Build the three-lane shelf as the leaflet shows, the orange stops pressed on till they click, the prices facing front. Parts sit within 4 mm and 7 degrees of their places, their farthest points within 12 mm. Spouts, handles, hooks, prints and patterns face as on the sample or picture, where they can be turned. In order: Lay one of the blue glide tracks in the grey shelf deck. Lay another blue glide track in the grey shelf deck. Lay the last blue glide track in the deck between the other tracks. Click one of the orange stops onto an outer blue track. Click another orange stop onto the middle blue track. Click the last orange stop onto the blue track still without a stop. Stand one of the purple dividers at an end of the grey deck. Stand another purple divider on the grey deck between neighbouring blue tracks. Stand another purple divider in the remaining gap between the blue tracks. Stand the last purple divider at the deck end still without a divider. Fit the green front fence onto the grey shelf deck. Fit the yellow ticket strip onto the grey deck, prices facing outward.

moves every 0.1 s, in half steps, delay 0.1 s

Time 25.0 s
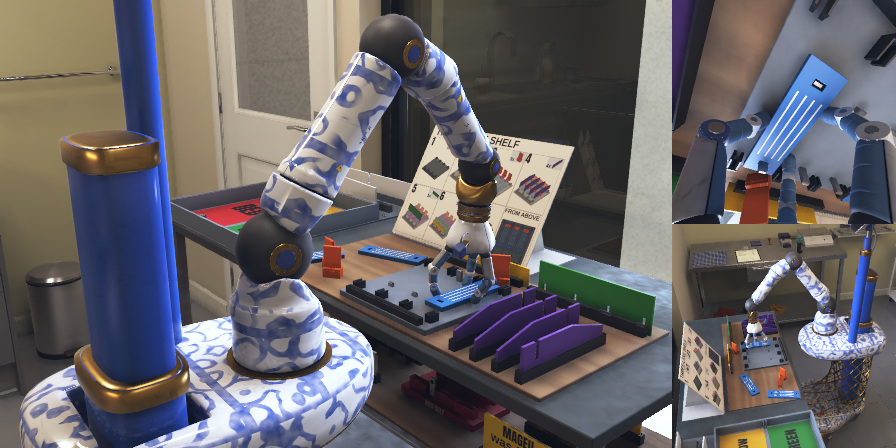C517 R558628563493600504440492579070t500474646i540533647m460533646e520512515

R497504505t500497500i503501500m497501500
R497504507t500492501i507501500m493501500
R495504507t500484501i507498500m494499500
R493504509t500477501i505496500m496496500
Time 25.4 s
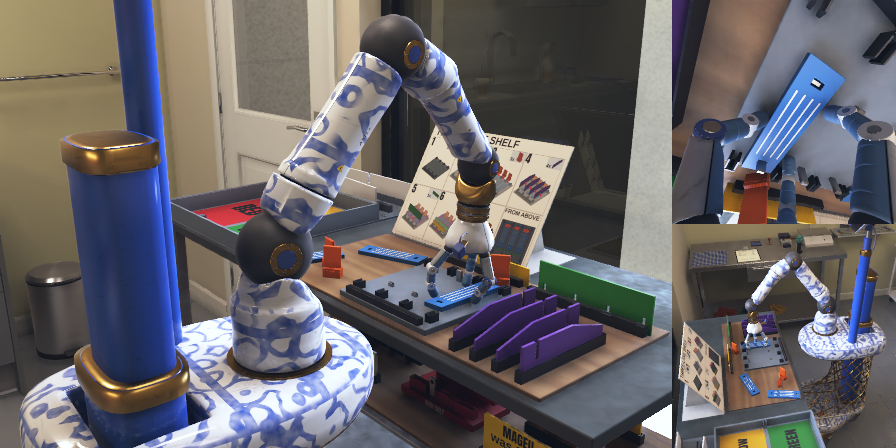C517 R557628564493600504440492579078t500470645i545534647m455534647e520512516

R495502507t500476501i501495500m499495500
R497502505t500478501i499495500m501495500
R498496502t500484501i497496500m503496500
R500486500502502502500i496497500m504497500
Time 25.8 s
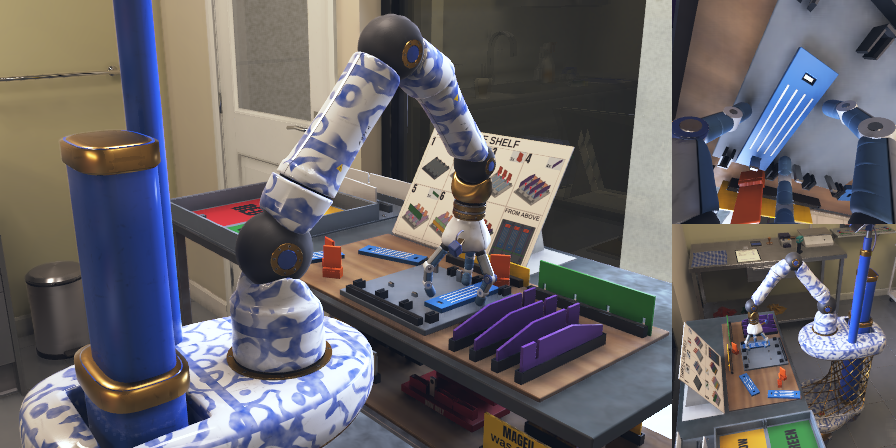C517 R556627565493600504439493579092t500448646i547528647m453528647e520511517

R497470507502504500500t500501501i496497500m504497500
R492458517502508498500t500510500i496497500m504497500
R485460538505520491500t500511500i496497500m504497500
R478470558510530486500t500508500
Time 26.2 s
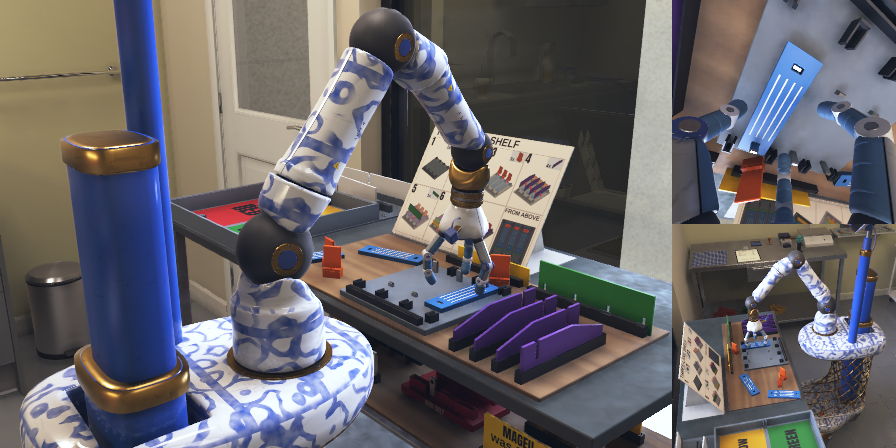C517 R555620569497600507446492584082t500450646i542525647m458524647e514508516

R470482573516538486500
R467492581520544485500
R466498586523544489500
R466500588525544492500
